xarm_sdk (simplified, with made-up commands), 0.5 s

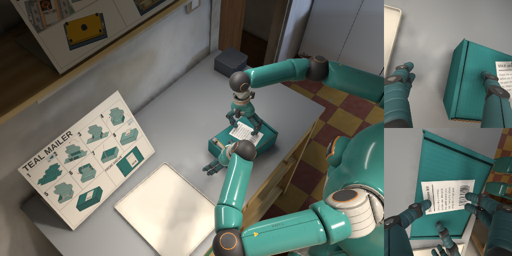R 489 37 942, -20 -3 -98, -97 -14 21, 61, tips 0 -40 139, 12 39 140, -12 39 140. L 497 187 911, 50 -17 -85, 0 -98 20, 126, tips 0 74 146, 12 -73 147, -12 -73 147. Base. Camera 120 775 2008, 40 -46 -80, -76 -64 -1
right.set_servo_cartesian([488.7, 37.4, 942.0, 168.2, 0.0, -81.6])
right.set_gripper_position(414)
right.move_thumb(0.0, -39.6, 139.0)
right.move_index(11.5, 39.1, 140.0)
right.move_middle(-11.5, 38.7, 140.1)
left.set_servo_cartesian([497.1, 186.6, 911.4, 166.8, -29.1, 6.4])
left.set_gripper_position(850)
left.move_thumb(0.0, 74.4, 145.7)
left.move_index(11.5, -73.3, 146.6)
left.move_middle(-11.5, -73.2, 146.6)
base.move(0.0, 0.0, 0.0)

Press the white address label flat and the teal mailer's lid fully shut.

right.set_servo_cartesian([459.6, 23.4, 942.0, 182.6, -0.1, -83.8])
right.set_gripper_position(411)
right.move_thumb(0.0, -39.4, 139.0)
right.move_index(11.5, 39.4, 140.1)
right.move_middle(-11.5, 38.6, 140.2)
left.set_servo_cartesian([497.5, 188.8, 903.5, 169.1, -28.7, 5.8])
left.set_gripper_position(777)
left.move_thumb(0.0, 65.1, 148.7)
left.move_index(11.5, -73.3, 146.2)
left.move_middle(-11.5, -73.2, 146.7)
